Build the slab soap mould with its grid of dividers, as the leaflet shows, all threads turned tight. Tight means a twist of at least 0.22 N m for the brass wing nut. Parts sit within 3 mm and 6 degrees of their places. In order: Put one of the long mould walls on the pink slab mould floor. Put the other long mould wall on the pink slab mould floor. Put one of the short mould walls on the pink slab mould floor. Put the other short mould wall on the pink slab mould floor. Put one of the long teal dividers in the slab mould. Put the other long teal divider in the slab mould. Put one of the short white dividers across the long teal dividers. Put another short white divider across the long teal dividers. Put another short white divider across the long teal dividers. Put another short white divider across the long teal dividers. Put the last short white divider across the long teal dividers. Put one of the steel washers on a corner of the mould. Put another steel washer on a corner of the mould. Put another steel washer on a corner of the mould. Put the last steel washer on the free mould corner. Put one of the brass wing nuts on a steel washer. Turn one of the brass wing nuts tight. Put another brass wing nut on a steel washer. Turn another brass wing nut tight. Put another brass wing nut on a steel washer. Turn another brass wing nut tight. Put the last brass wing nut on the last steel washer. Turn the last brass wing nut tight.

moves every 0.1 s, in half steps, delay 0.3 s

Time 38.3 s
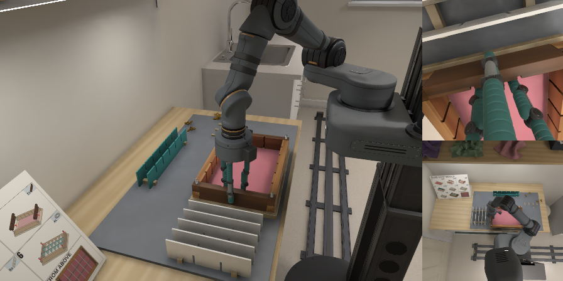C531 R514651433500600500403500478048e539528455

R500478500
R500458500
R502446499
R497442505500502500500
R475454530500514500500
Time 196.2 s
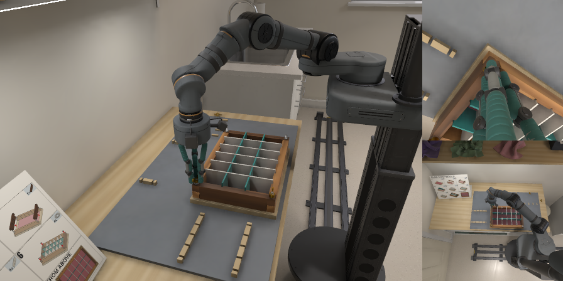C531 R487643441500600500424500565016e530544473

R501504498500616500500
R501504498502616499500
R501504498502618499500
R501504498502618499500
R501504498502618499500
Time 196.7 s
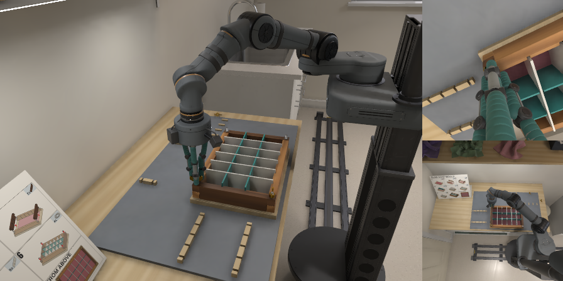C531 R487643441500600499522500598016e530544473

R499504498500618500500
R499504498502616499500
R499504498502618499500
R499504498500618500500
R500504500500610500510e498508501
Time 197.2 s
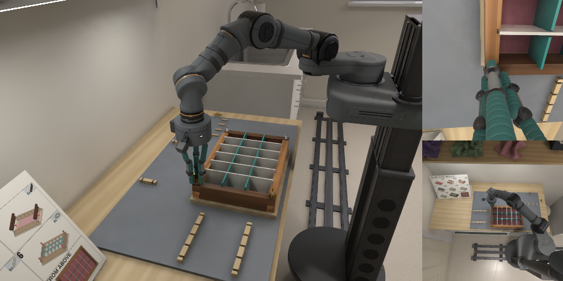C531 R487643441500600499597501525016e530543472

R500504500499568498500
R500504500499526498500
hold
R500496500
R500484500
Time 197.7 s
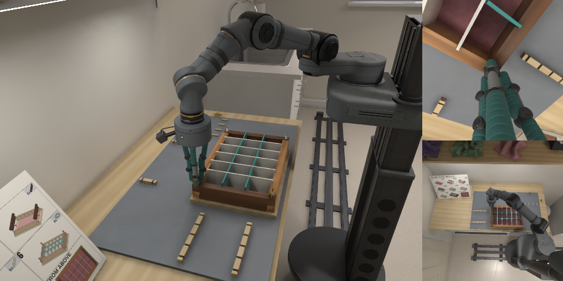C531 R487643440500600500583500444024e530544472

R500472500
R500472500
R500478500
R500488500
hold
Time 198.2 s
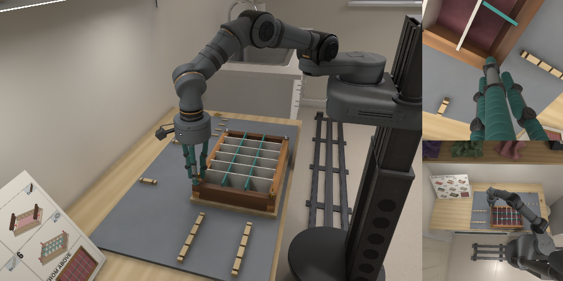C531 R487639441500600500583500444026e531541472

hold
hold
R511500480500486500473
R521502463500470500500
R518504468500464500500
R507508488501466502500
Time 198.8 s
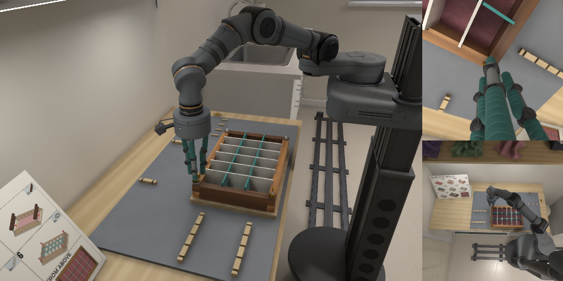C531 R487637440500600500583500444026e532540472

R501516502500466500500
R497522503500466500500
R479516498500468500500
R463506494500470500500
R456502506500470500500
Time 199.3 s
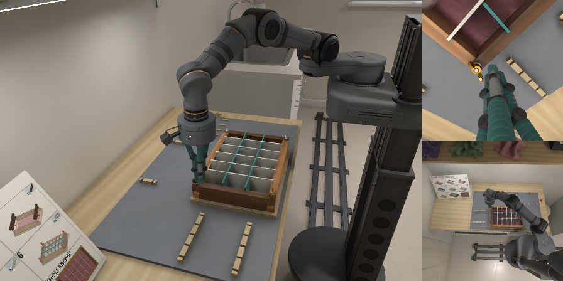C531 R490640436500600500597500474002e532542469

R461502524500468500500
R472502539501466502500
R485500550501466502500
R505500548500466500500
R524500541500466500500
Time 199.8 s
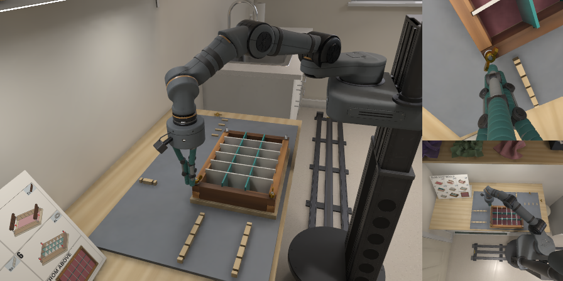C531 R482641437500600500600500504002e528548469

R540500524500468500500
R549500511501470498500
R550500492501472498500
R540500474499474498500
R526500459499472498500
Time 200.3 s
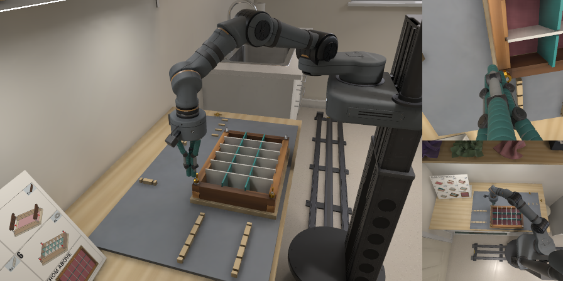C531 R486642447499600500594501534002e531540477

R510500454499472498500
R490500451500472500500
R473500458498472501500
R459502474498468501500
R455502494500462500500
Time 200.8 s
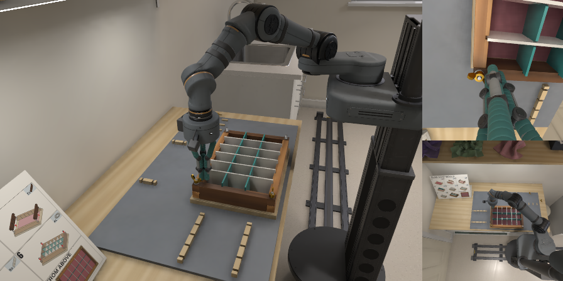C531 R493642439500600501582499557002e533541470

R451500512499462502500
R458500527499464502500
R474502541501466502500
R490500546501466502500
R511500545500464500500
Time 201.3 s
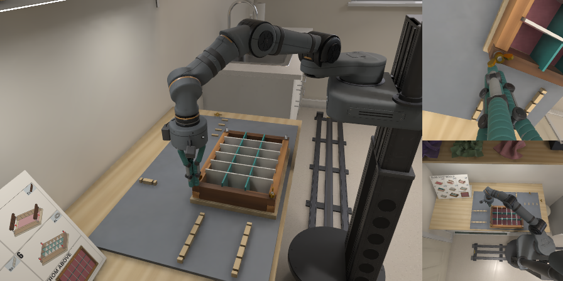C531 R483642436500600500559500580002e528548468

R529500542500466500500
R543500527502468499500
R548498507502472499500
R544500485501472498500
R539502470501472498500
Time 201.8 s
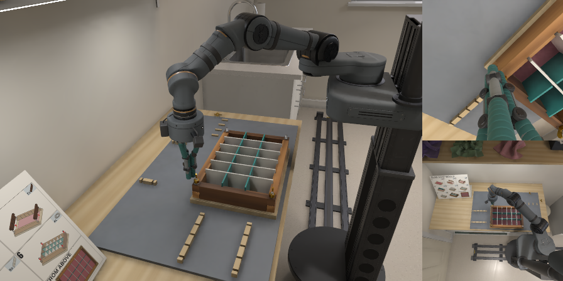C531 R484642447499600500531501595002e530541477

R525502457499472498500
R511500451499472498500
R489500453500470500500
R471502463500466500500
R456500477498462501500
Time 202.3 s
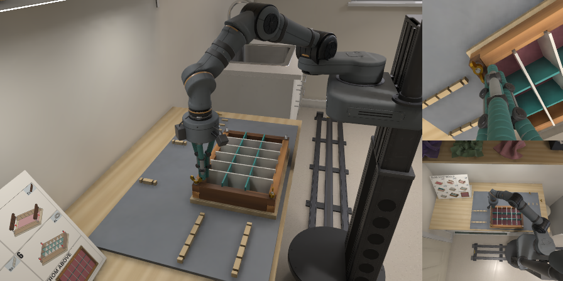C531 R493642443500600500507500600002e533538474

R450500493498460501500
R452502514499460502500
R463502529501458502500
R477500542501458502500
R493500550500458500500
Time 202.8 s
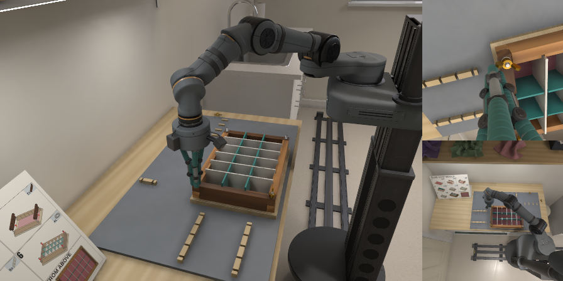C531 R484642435501600500471500596002e529548467

R514500548500458500500
R530500539500460500500
R541498520500460500500
R549500505501458498500
R548500484501458498500
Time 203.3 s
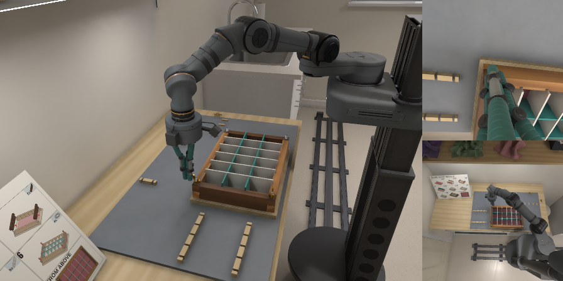C531 R482642445499600500437500577002e529543476

R537500471501460498500
R520500459500458500500
R505502451499458498500
R486502452500458500500
R472500460500458500500
